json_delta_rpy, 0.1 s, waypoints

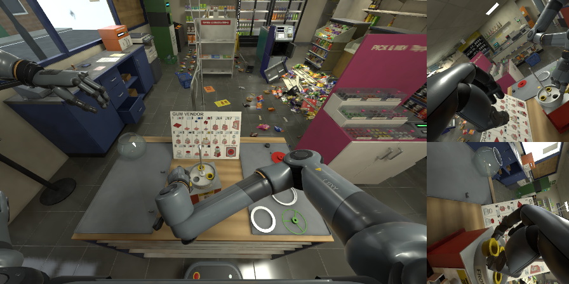R 401 104 229, 33 -34 -88, 80 60 7, 15, tips 16 23 123, 25 66 124, 6 45 63, -14 43 56. L 522 364 499, 8 -40 -91, -19 89 -41, 23, tips 17 -27 124, 25 -66 124, 6 -67 124, -13 -40 66. Base. Head 0 46. Camera 131 1 742, 70 0 -72, 0 -100 0

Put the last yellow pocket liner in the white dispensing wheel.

{"right": {"position": {"x": 13.8, "y": 3.5, "z": 0.4}, "rotation": {"roll": 0.2, "pitch": 0.6, "yaw": -1.3}, "grip": 0.01, "thumb": {"thumb_x": 3.0, "thumb_y": 10.0, "thumb_z": -2.0}, "index": {"index_x": -0.9, "index_y": -8.5, "index_z": -2.3}, "middle": {"middle_x": 0.0, "middle_y": 0.1, "middle_z": 0.0}, "ring": {"ring_x": 0.1, "ring_y": 0.0, "ring_z": -0.1}}, "left": {"position": {"x": -0.1, "y": -1.1, "z": -0.9}, "rotation": {"roll": 0.0, "pitch": -0.3, "yaw": -0.1}, "grip": 0.25, "thumb": {"thumb_x": -0.1, "thumb_y": 0.9, "thumb_z": -0.4}, "index": {"index_x": 0.3, "index_y": -0.3, "index_z": -0.2}, "ring": {"ring_x": -0.2, "ring_y": 0.0, "ring_z": -0.4}}, "base": {"forward": 0.7, "left": 0.0, "turn_left": 0.0}}
